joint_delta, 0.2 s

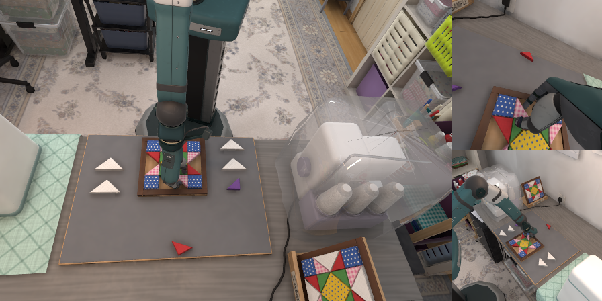R joints -15 53 101 6 25, 577 165 44, -29 19 -94, 95 -10 -31, 11, tips 15 28 124, 16 65 125, 7 44 74. Torso joints 642. Base. Camera 937 280 782, -56 -1 -83, -23 96 14

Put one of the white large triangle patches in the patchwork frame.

R501487503510499499t500501500i500500500m500500501 B500500500
